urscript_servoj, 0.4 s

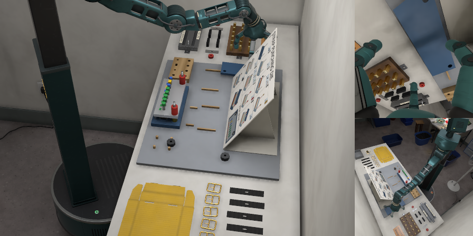R joints 16 55 51 12 -69 163, 683 -148 83, -3 2 -100, -100 -2 3, 132, tips 0 -74 152, 64 37 152, -64 37 152. Torso joints 671. Base. Camera -193 -1729 1358, 24 70 -68, 94 -34 -2
servoj([0.2763, 0.9608, 0.8846, 0.2071, -1.2117, 2.8470])
rq_move(28)
set_thumb([0.000, -0.074, 0.152])
set_index([0.064, 0.037, 0.152])
set_middle([-0.064, 0.037, 0.152])
set_torso([0.671])
set_base([0.000, 0.000, 0.0000])

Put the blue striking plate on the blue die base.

servoj([0.2862, 0.9698, 0.8197, 0.2163, -1.1602, 2.8278])
rq_move(27)
set_thumb([0.000, -0.075, 0.152])
set_index([0.064, 0.038, 0.152])
set_base([0.000, 0.000, 0.0001])
